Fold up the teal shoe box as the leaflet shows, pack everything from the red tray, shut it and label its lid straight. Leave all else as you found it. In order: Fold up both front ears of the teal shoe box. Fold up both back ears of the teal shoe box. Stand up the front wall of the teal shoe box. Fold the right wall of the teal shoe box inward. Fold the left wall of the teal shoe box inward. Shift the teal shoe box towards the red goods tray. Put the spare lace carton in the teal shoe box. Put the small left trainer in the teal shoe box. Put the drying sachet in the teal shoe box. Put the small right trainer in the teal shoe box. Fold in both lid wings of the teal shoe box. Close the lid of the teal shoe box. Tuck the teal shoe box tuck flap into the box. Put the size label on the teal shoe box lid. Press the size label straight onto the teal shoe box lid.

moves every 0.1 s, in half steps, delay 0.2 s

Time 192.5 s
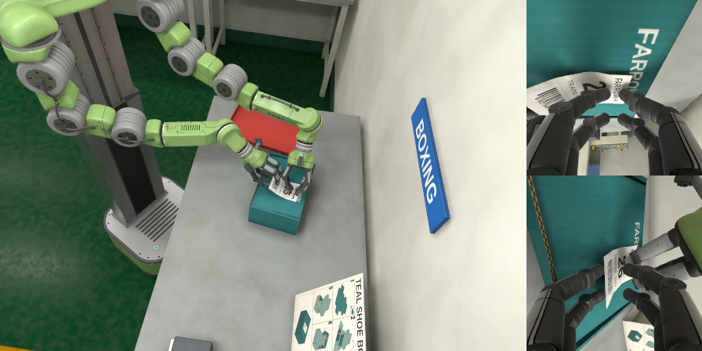C554 R532764443568571481568429480022t518481646i518519646m482519647r482481647e413714449 L552768435488582444596495473009t518513647i518488646m482487647r482513647e489705501

Li500495503
Lt500504501
Li500495503
R498500500
R490498500 Li500494503
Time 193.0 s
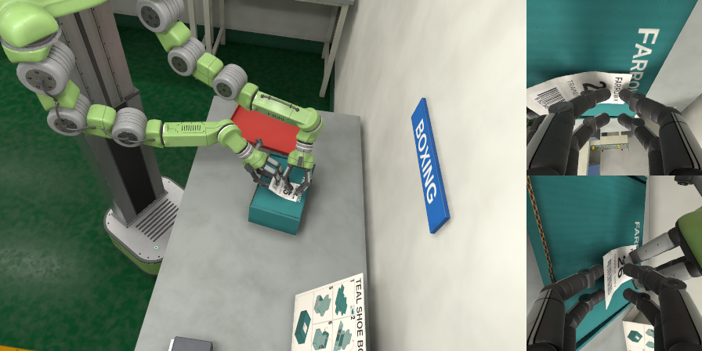C554 R533764443568571481568429480022t518481646i518519646m482519647r482481647e414714449 L552768435488582444596495473009t518513646i518488646m482487647r482513647e489705501

R482498502 Lt501503502
R470498507
R458498511 Li500493503
R442486510500500504500
R434474500502498510500
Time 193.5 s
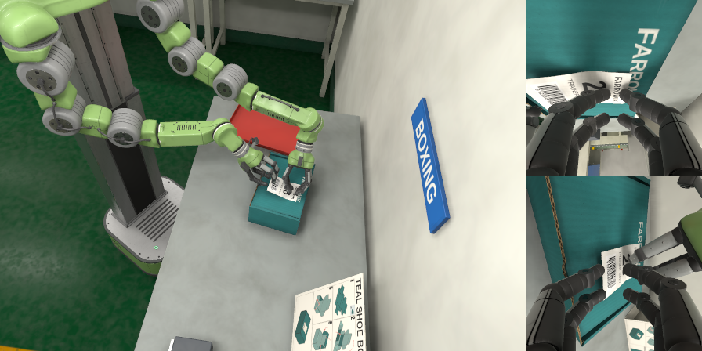C554 R528764444568571481568429480022t518481646i518519646m482519647r482481647e410715449 L552768435488582444596495473010t518513647i518487646m482487647r482513647e489705501

R447472461502496518500
R464476419501494524500
R475478395501492526500 L492508498504500502500t501503501i500493503
R479480391503490526500 L490498498508498502500
R479480391503490528500 L490494500518484502500
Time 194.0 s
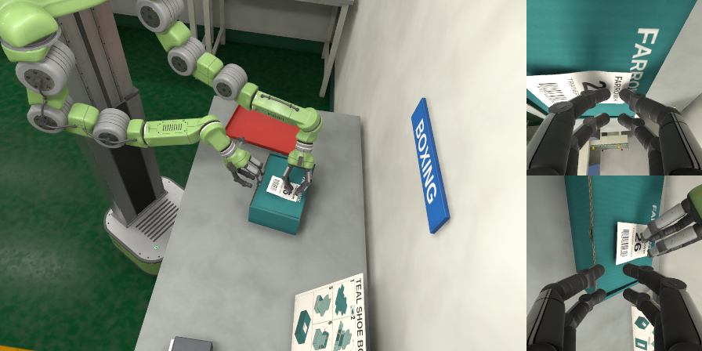C554 R514758432557581484579441483022t518481646i518519646m482519647r482481647e402712445 L552768435488582445596495473011t519514647i518487647m482487647r482513647e489705500

R475478393501492528500 L490494502528466501500
R473476397501492526500 L488496504538454503500t499499499i500498501
R474478405501492522500 L488498504542450505500t499497499i500503498
R480484426500494518500 L492502504544446505500i500505498
R489492454500496512500 L494504502544446503500i500505498
